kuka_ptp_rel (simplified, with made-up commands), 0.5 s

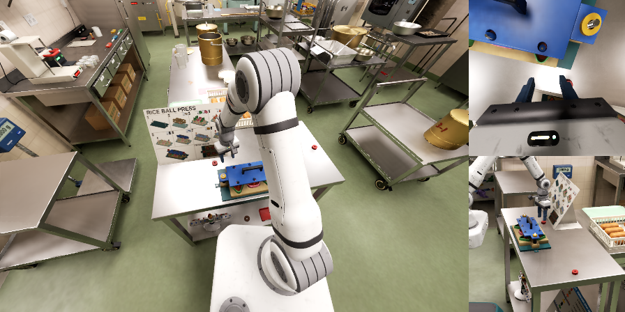R joints -26 34 112 0 35 -6, 504 214 82, -1 0 -100, -53 85 0, 50. Torso joints 560. Camera -1 154 735, 62 3 -78, 5 -100 0

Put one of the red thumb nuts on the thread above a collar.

PTP_REL {A1 -5.71, A2 6.40, A3 -7.99, A4 -0.55, A5 1.50, A6 1.83}
